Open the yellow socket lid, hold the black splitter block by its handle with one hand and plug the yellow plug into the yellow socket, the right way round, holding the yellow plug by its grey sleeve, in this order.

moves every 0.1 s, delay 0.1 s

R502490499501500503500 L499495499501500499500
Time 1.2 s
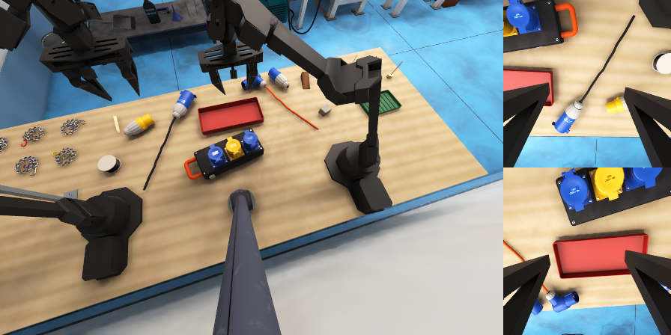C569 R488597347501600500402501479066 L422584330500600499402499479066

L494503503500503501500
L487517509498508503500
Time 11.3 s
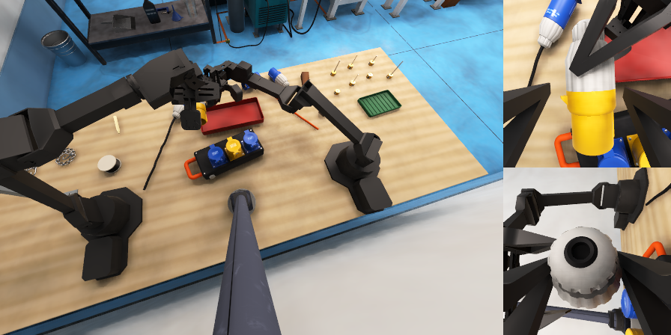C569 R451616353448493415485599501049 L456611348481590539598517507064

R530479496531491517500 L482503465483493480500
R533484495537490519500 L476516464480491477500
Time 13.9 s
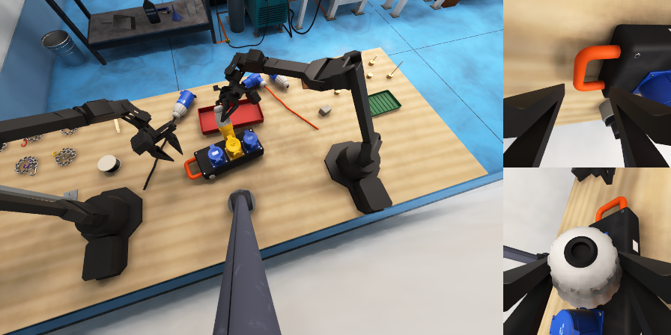C569 R472624340462544418453567557049 L433644313544583465586474544039

R514456471518497516500
R513458470522496518500 L502501499
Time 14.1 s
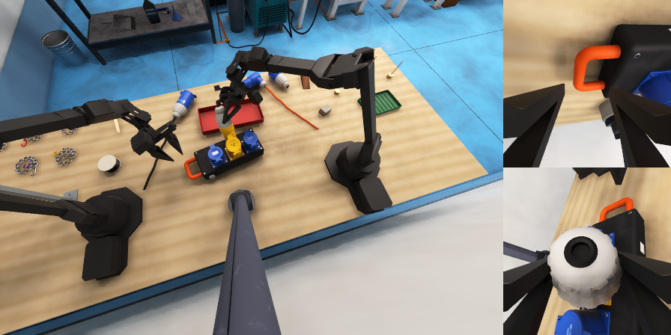C569 R474621337461548422449560562049 L433644313544583465586474544039

R513462471527494521500 L504505496501501500500
R512466474531493522500 L505511492501502500500
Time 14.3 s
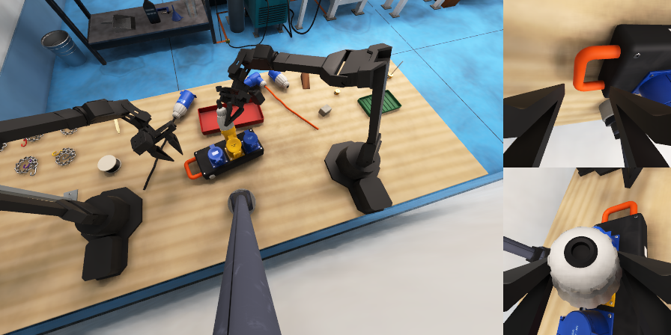C569 R475620334459553425444551566049 L433644313544583465586474544039

R510469478533493523500 L506519487502504499500
R509472482534493522500 L507524485502504499500
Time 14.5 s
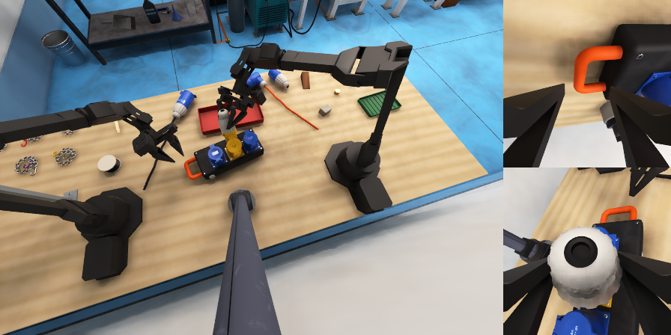C569 R477618331457560433437534570049 L433646312543583465586473543039

R507474485534494521500 L507525486502503499500
R507475487530495519500 L508523488502502499500
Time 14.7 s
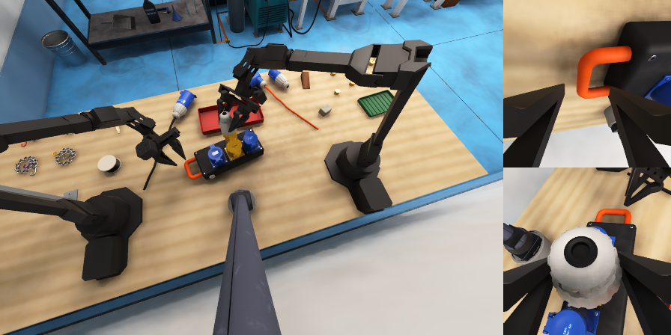C569 R478617328452569445432510572049 L434651309543583465587472540039

R506478488524496516500 L509521490
R507480486514497511500 L509519491
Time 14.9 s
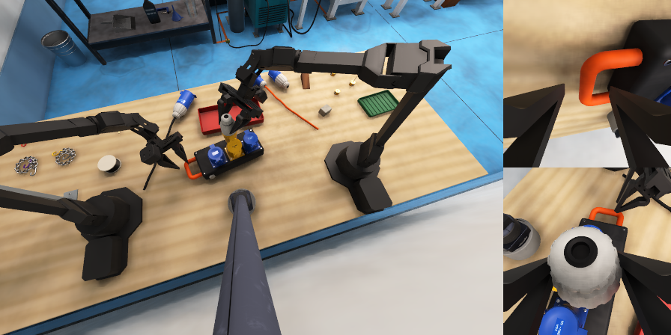C569 R478616327449572452430497571049 L435653308543584465588471539039

R509481482504497506500 L509517491500500500500
R510485480497498501500 L508514492
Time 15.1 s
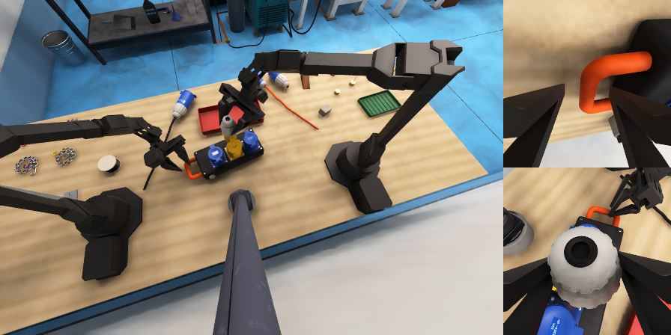C569 R479616326447573457429490570049 L437656307543584466588471538039

R509493481492498498500 L506510494
R507496484490499496500
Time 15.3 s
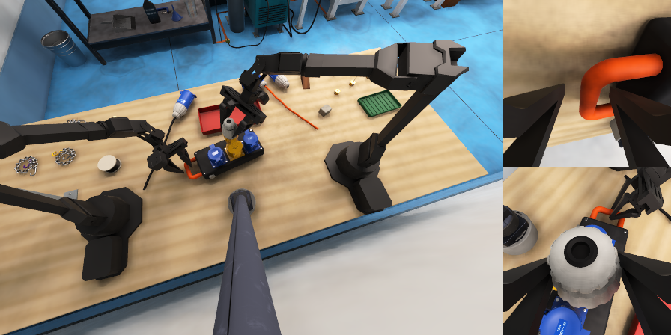C569 R480616324448573455428492569049 L438658306542584466588471538039

R506495487 L502503498
R504496491494500498500
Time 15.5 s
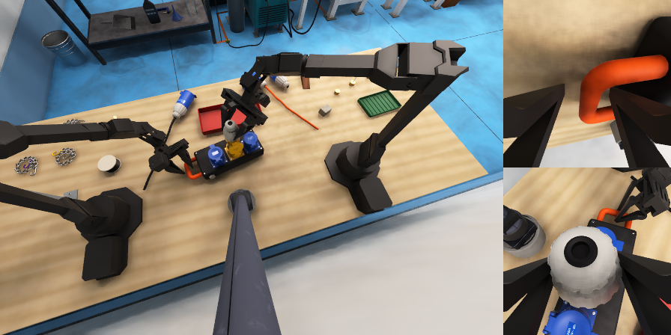C569 R482616321451572451428498569049 L438659305542584466588471538039

hold
hold
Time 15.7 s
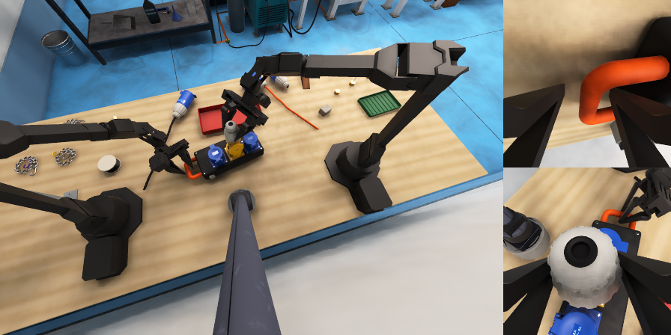C569 R482616321451571450428499569049 L438659305542584466588471538039

hold
hold
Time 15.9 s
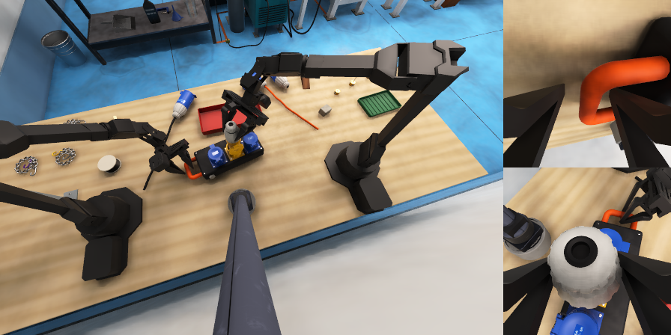C569 R482616321451571449428500569049 L438659305542584466588471538039

R498491496499499502500 L501500499500500500471
R496486496500497504500
R495487495501496504500
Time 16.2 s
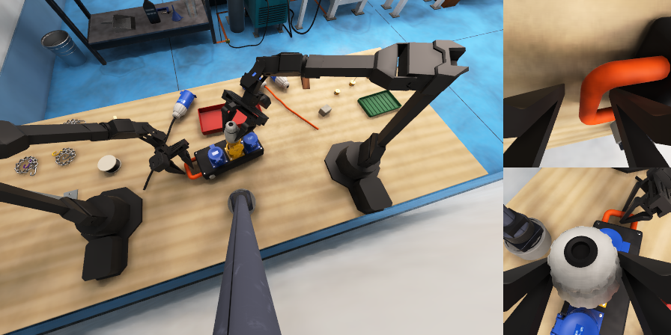C569 R482616321451571449428500569049 L438659305542584466588471538035

R495491495501494504500
R497496496501491502500
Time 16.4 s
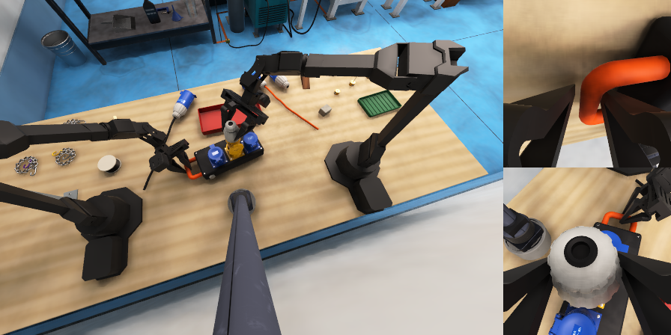C569 R481615321451571449426497567049 L439659305543584466587471539016

R499499496501487501500
R500498497501481501500
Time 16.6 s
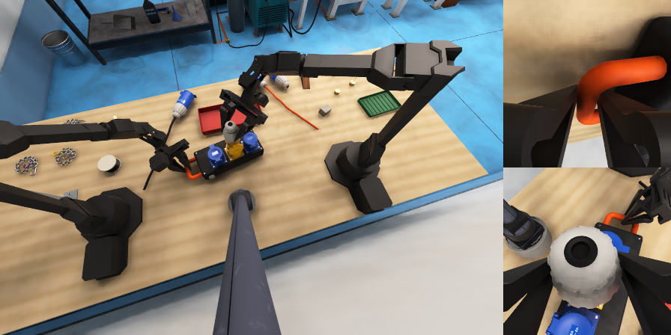C569 R481616320453571447423497564049 L439659305543584466587471539016

R501497497502475501500
R502495497502471501500 L499500499500501500490
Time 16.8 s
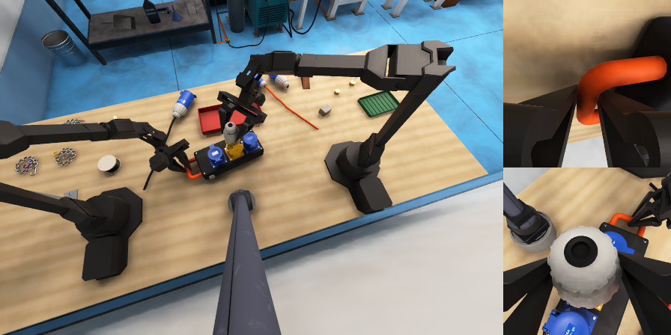C569 R482617320459572443417497556049 L439659305543584466587471539016

R503495496501469501500
R503494496501471500500
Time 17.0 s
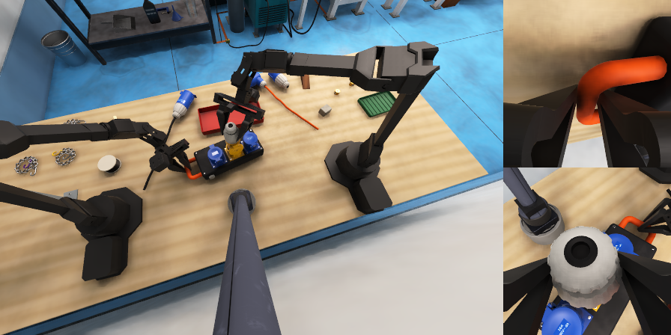C569 R482617319471572437407496538049 L439659305543584466587471539015

R503495496501474500500
R502495496501481500500
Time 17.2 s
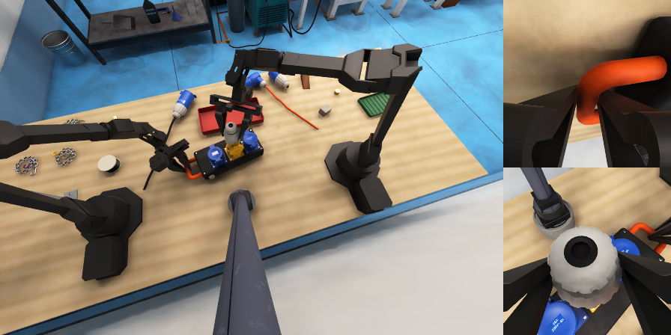C569 R483617319479573435404496527049 L439659305543584466587471539015

R500495496501487501500
hold
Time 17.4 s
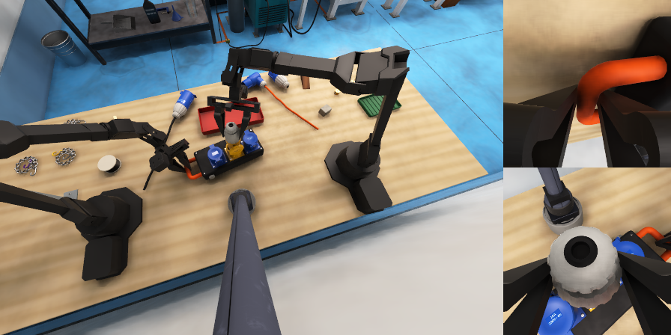C569 R483617319487573433401497516049 L439659305543584466587471539015

hold
hold
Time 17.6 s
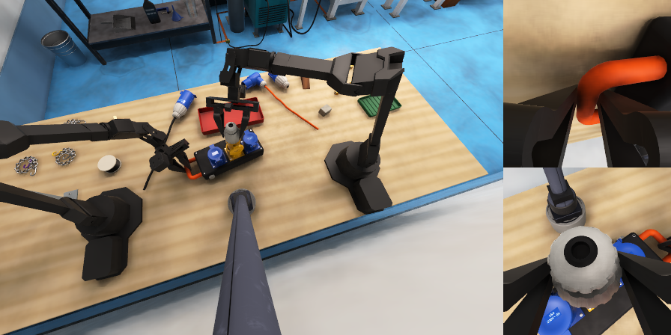C569 R483616319488573433401497514049 L439659305543584466587471539015

R499498497500496501500
R499500496500493500500
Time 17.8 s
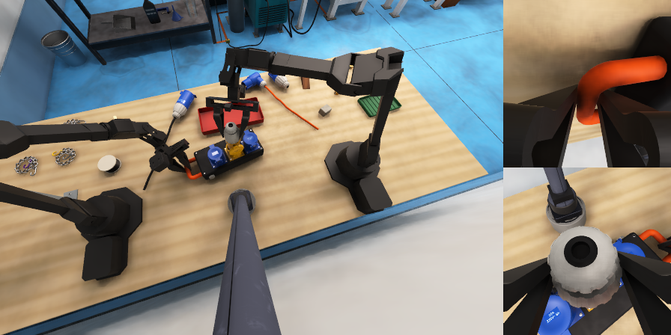C569 R483616319488573433401497514049 L439659305543584466587471539015

R498502496500490499500
R498503495500489499500
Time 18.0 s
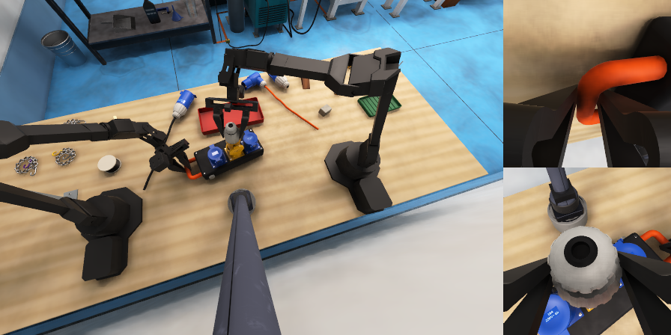C569 R483617319492573432400497509049 L439659305543584466587471539015

R498502496500491499500
hold
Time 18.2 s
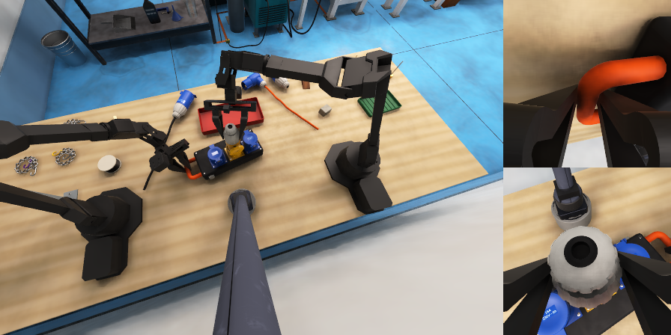C569 R483619319496573432400499505049 L439659305543584466588471539015

R498495496500496501500
L500500499
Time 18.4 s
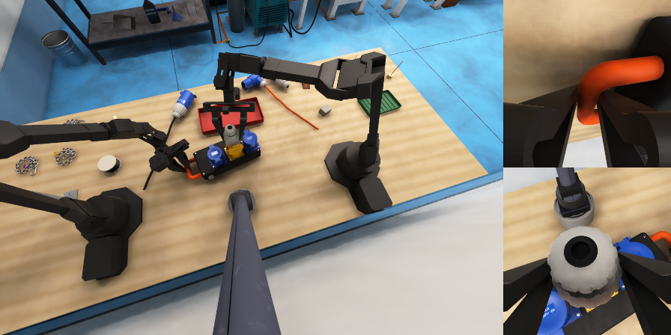C569 R483620319498573432400500503049 L438659305543584466588471539015

hold
R499493495
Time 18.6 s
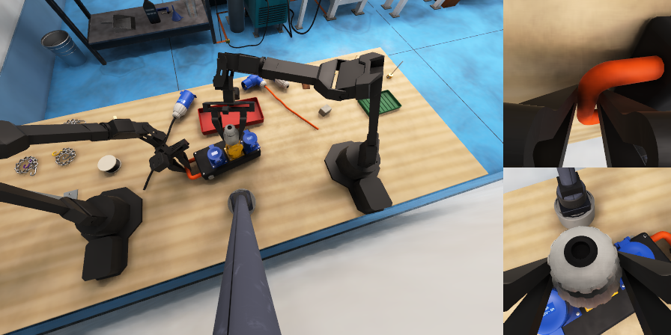C569 R483620319498573432400500502049 L438659305543584466588471539015

hold
hold
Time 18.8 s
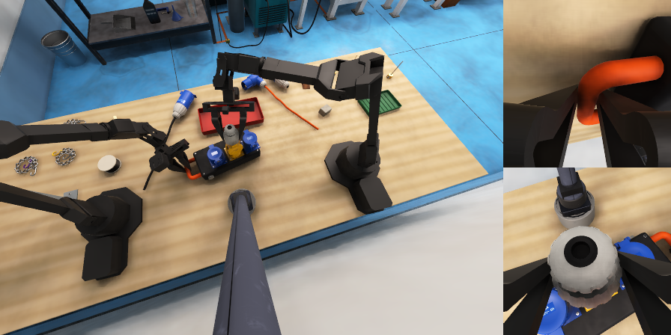C569 R483620319498574432400500502049 L438659305543584466588471539015

hold
L500500499
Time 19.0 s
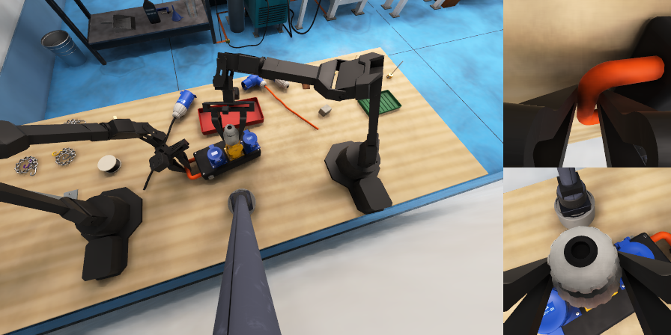C569 R483620319498574432400500502049 L438659305543584466588471539015

hold
hold
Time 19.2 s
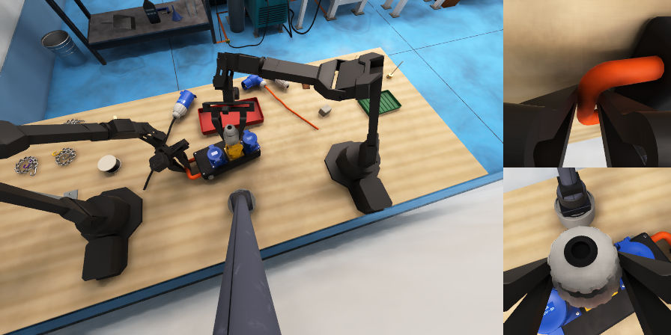C569 R483620319498574432400500502049 L438659305543584466588471539015

hold
R499493495500497502500 L500500499
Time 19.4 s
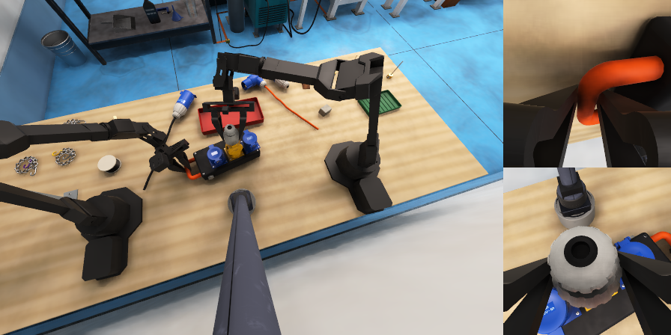C569 R483620319498574432400500502049 L438659305543584466588471538015

R498493494500496502500
R497493494501494502500
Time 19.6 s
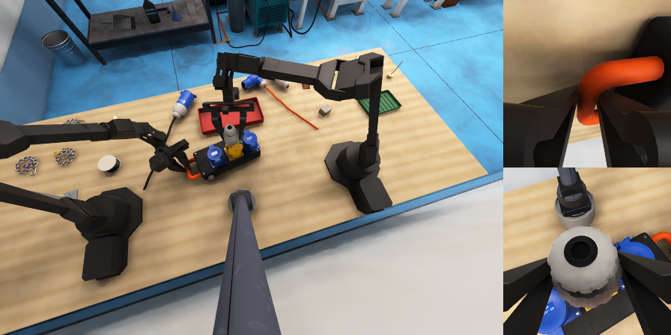C569 R483619319499574432400499501049 L438659305543584465588471538014

R497494494501493502500
R498494495500493502500
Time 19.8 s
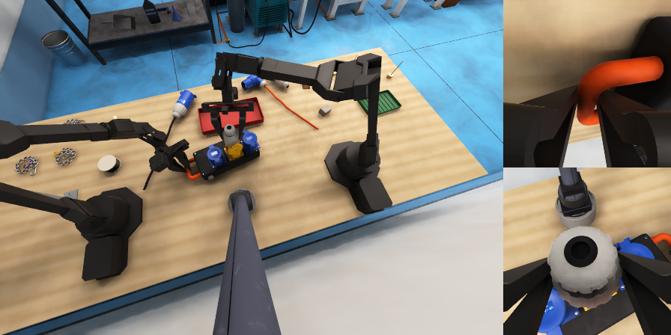C569 R482620319501574433400499498049 L438659305543584465588471538014

R498495495500493502500
R499496496500494502500
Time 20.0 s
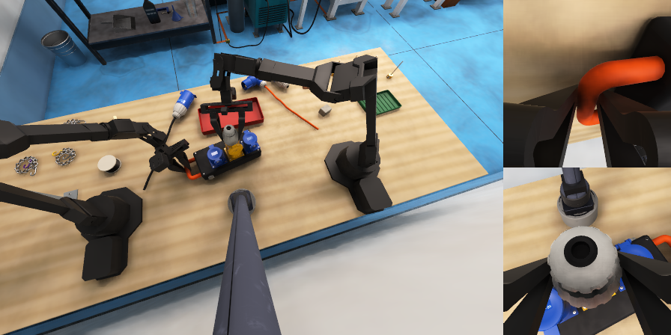C569 R482620319502574433400499496049 L438659305543584465588471538015

R499498496500494502500
R499500496500495501500
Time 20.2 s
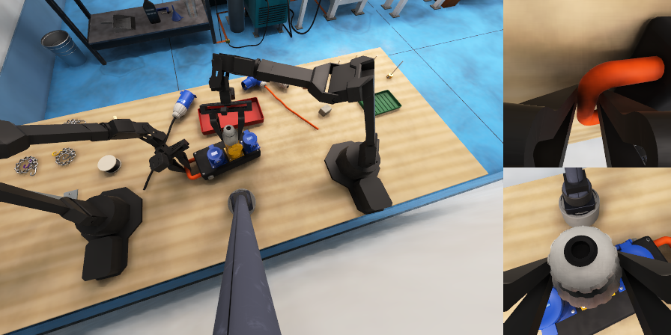C569 R482620319504574433400499493049 L438659305543584465588471538015

R499501496500496501500
R499502496
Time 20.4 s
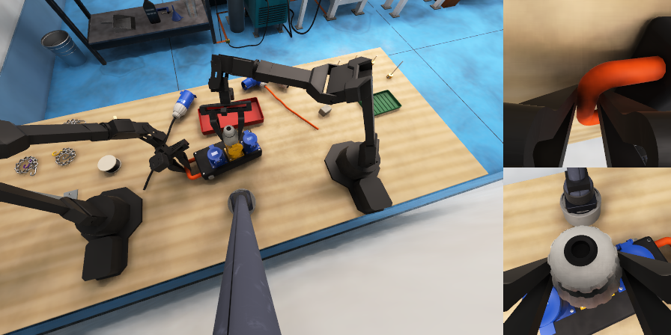C569 R482621319505574433400499491049 L438659305543584465588471538015

R499502497
R499502497500498501500
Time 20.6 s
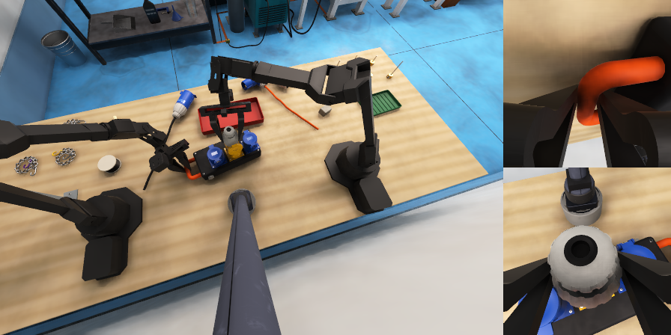C569 R482622319506574433401499490049 L438659305543584465588471538015

hold
hold
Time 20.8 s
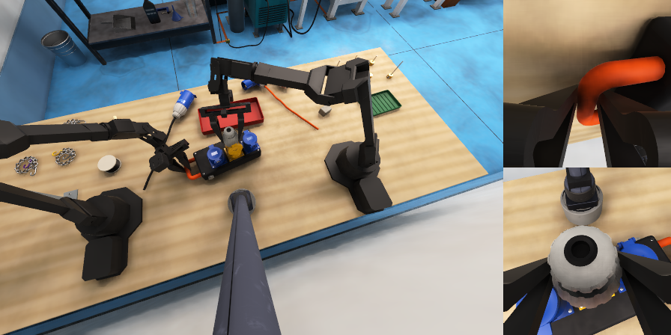C569 R482623319506574434401499489049 L438659305542584465588471538015

hold
hold
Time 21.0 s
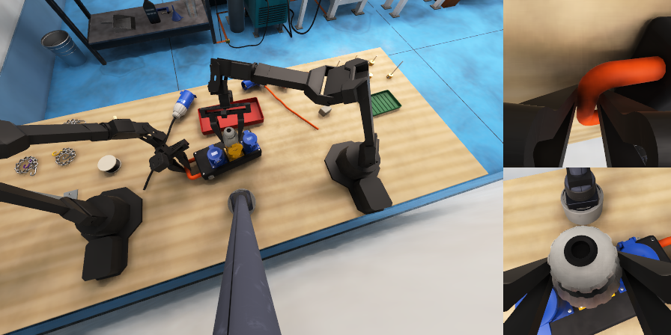C569 R482623319507574434401499489049 L438659305542584465588471538015

hold
hold
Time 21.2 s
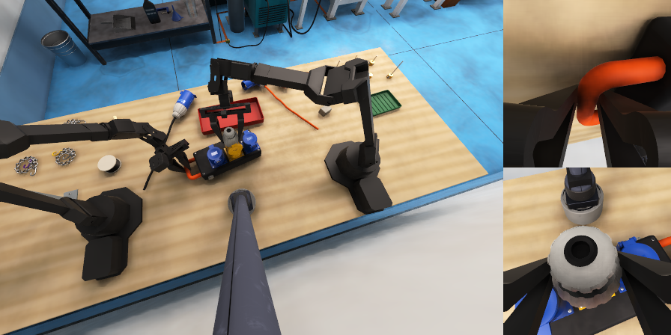C569 R482623319507574434401499489049 L438659305542584465588471538015

R499499498499500501500
R499502498499501502500
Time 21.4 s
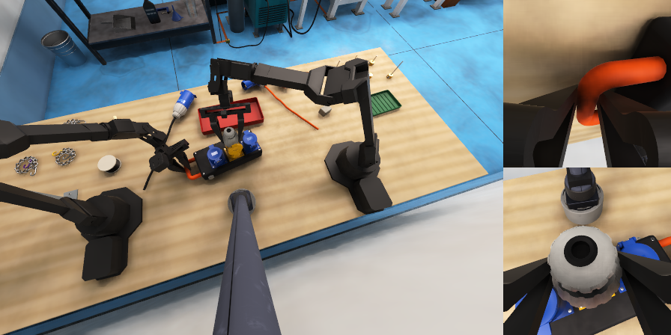C569 R482623319507575434401499489049 L438659305542584465588471538015

R499506499
R499509499498501502500
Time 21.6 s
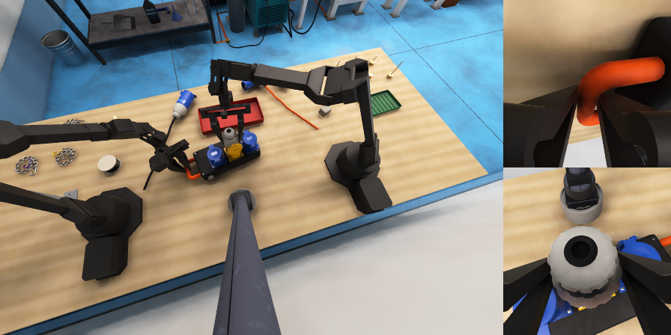C569 R482624319506574433401499489049 L438660305542584465588471538014

R499509499
R499510499498501501500
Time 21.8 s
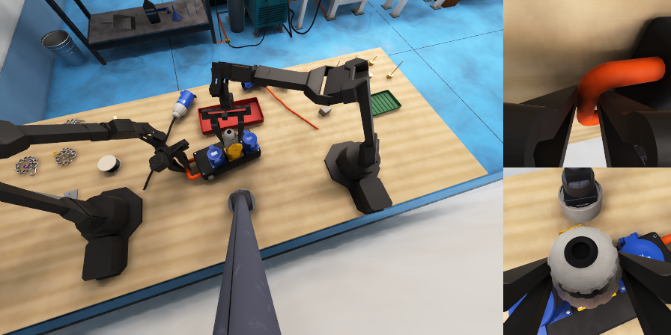C569 R482626320505574433400498490049 L438660305542584465588471538014

R500513497
R501515496500499500500
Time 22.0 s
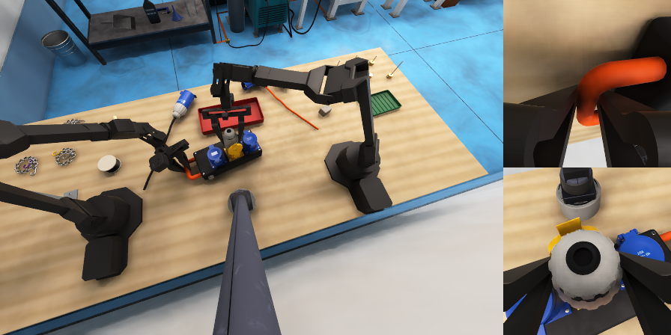C569 R482627320504573432400498491049 L438660305542584465588471538015

R501517497
R501516498
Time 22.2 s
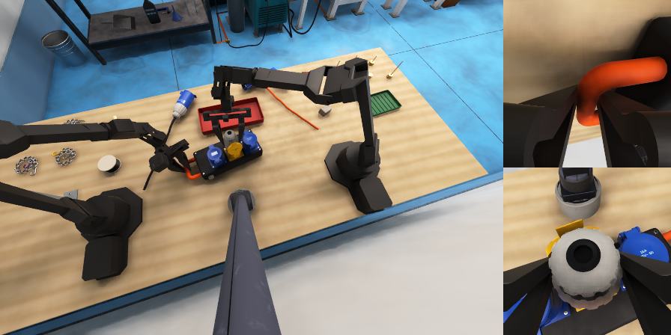C569 R482629320504573432400497491049 L438660305542584465588471538015

R500520498
R499524499
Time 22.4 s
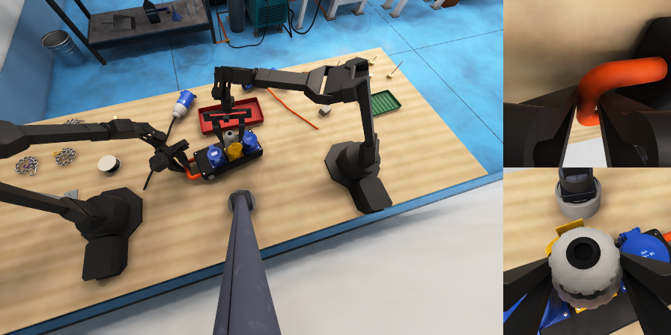C569 R482630320503573431400497491049 L438660305542584465588471538015

R499525499
R499522499
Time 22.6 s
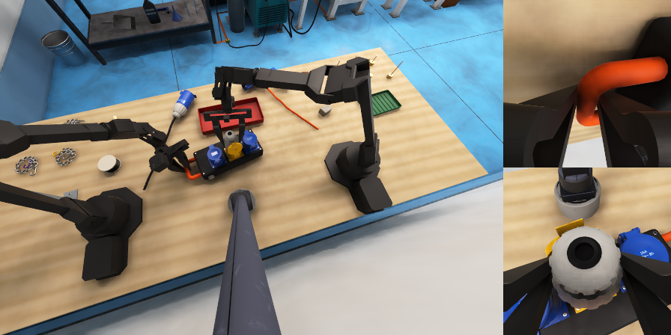C569 R482630320503573431400496491049 L438660305542584465588471538015

R499506498503499500500
R499489497503499502500
R500480497503499503500
R500474497
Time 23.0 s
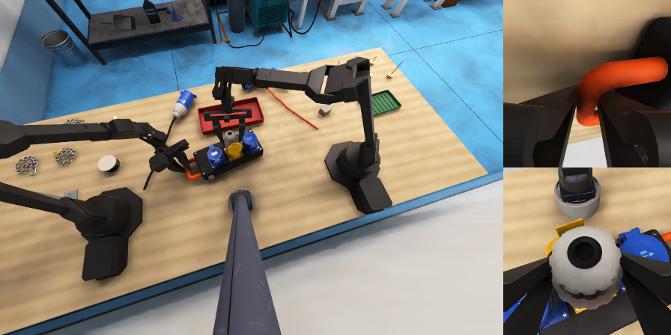C569 R482630320503573432400496491049 L438660305542584465588471538015

R500472496
R501471496
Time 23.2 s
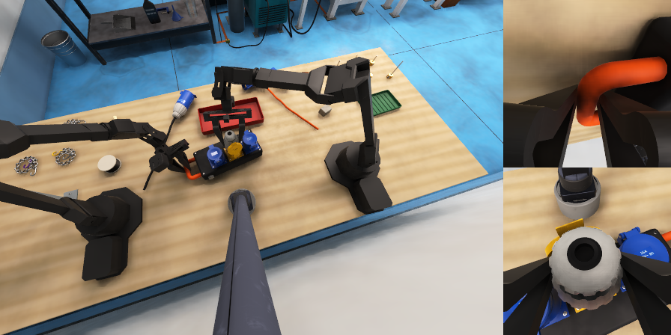C569 R482629320503574432400496491049 L438660305542584465588471538015

R500472497
hold
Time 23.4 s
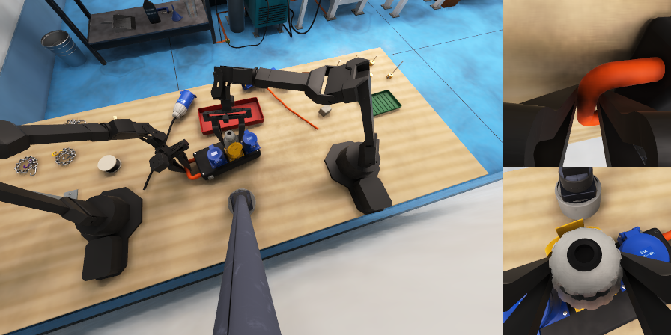C569 R482629319504574433400497491049 L439659305543583465588471538014

L499500500500500501504
R500474498
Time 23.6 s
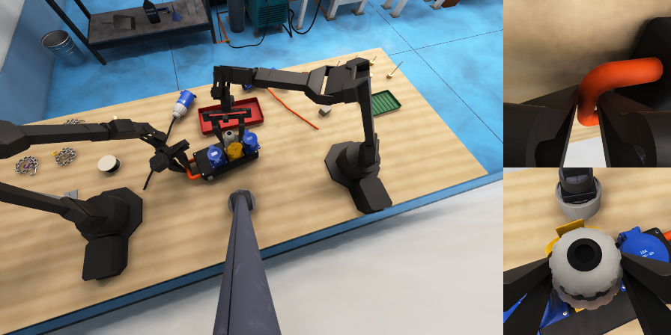C569 R482628319504574433400498491049 L439659305543583465588471539014

hold
hold
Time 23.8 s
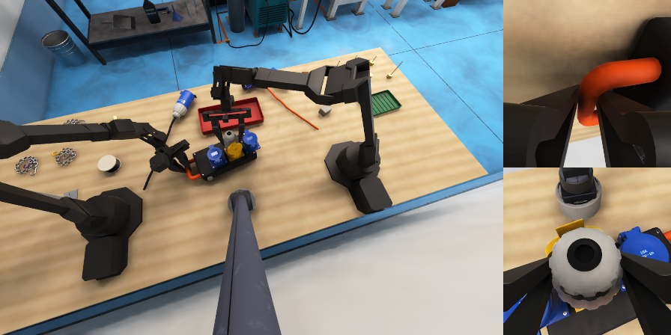C569 R482628319504574433400498491049 L439659305543583465588471539013

R499486499500500504500
R499496499500500503500
R499500500500500502500
R500503501500500502515 L499499501501500500526
